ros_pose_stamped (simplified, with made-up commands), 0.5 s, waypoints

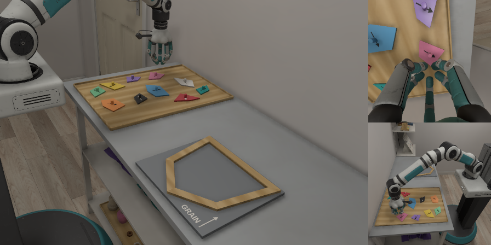R 698 252 85, 0 0 -100, 92 38 0, 24, tips 0 -20 147, 19 -6 146, 12 16 146, -12 16 146, -19 -6 146. Base. Camera -70 -1023 641, 51 70 -51, 83 -56 6
pose: {position: {x: 0.6979, y: 0.2521, z: 0.0850}, orientation: {x: 0.556, y: 0.831, z: -0.002, w: 0.001}}
gripper: {position: 0.0239}
thumb: {thumb_x: 0.0000, thumb_y: -0.0200, thumb_z: 0.1465}
index: {index_x: 0.0193, index_y: -0.0062, index_z: 0.1463}
middle: {middle_x: 0.0118, middle_y: 0.0161, middle_z: 0.1463}
ring: {ring_x: -0.0118, ring_y: 0.0161, ring_z: 0.1463}
little: {little_x: -0.0193, little_y: -0.0062, little_z: 0.1463}
base: {forward: 0.0000, left: 0.0000, turn_left: 0.000}

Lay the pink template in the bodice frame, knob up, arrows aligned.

pose: {position: {x: 0.6798, y: 0.2564, z: 0.0279}, orientation: {x: 0.556, y: 0.831, z: -0.002, w: 0.001}}
gripper: {position: 0.0241}
thumb: {thumb_x: 0.0000, thumb_y: -0.0199, thumb_z: 0.1465}
index: {index_x: 0.0198, index_y: -0.0060, index_z: 0.1463}
middle: {middle_x: 0.0121, middle_y: 0.0163, middle_z: 0.1464}
ring: {ring_x: -0.0121, ring_y: 0.0163, ring_z: 0.1464}
little: {little_x: -0.0197, little_y: -0.0060, little_z: 0.1463}
base: {forward: -0.0001, left: -0.0001, turn_left: 0.000}
